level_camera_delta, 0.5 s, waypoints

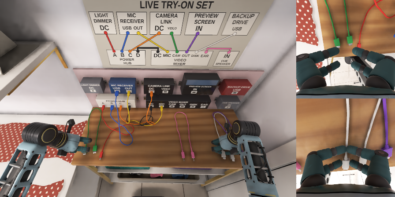R 372 664 232, 1 100 -1, 99 -1 -13, 0, tips 19 -5 110, 19 9 110, -19 16 108, -19 -15 108. L -301 588 218, 16 97 17, 99 -16 -3, 24, tips 19 21 110, 19 -20 109, -19 -20 109, -19 20 109. Base. Head 0 49. Camera 670, 0 75 66, 100 0 0

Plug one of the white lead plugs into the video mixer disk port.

R474459522498430500500t500511490i500483486m500484489r500516489 L500500500500500500499t500501499i500500500m500500500r500500500 B500500500
